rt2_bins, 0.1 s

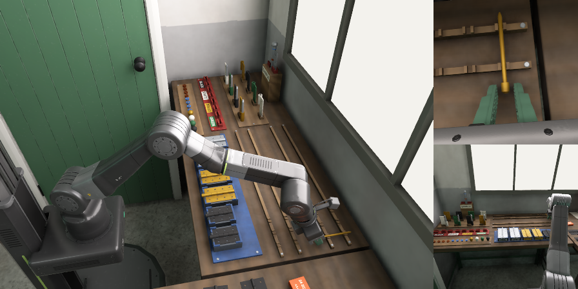R 791 -277 12, 44 0 -90, 0 -100 -1, 21. Base. Camera 398 -806 881, 13 76 -64, 98 -18 -2

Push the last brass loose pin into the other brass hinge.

0 128 128 128 128 127 128 254 128 128 128
